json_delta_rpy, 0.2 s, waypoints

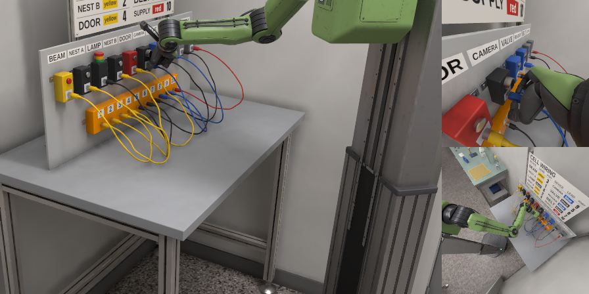R 409 -631 203, 40 -35 -85, -58 -81 6, 10, tips 17 29 107, 18 64 108, 7 45 64, -10 42 56. Base. Camera 662 1069 676, -26 -88 -40, -96 26 6

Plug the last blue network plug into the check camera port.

{"arm": {"position": {"x": -4.5, "y": 3.1, "z": 0.2}, "rotation": {"roll": 0.0, "pitch": 0.2, "yaw": -1.5}, "grip": 0.10, "thumb": {"thumb_x": 0.6, "thumb_y": 0.4, "thumb_z": 0.2}, "index": {"index_x": 0.0, "index_y": 0.6, "index_z": 0.0}, "middle": {"middle_x": 0.0, "middle_y": -1.6, "middle_z": 7.2}, "ring": {"ring_x": 0.0, "ring_y": -1.0, "ring_z": 5.7}}, "base": {"forward": -0.1, "left": 0.0, "turn_left": 0.0}}
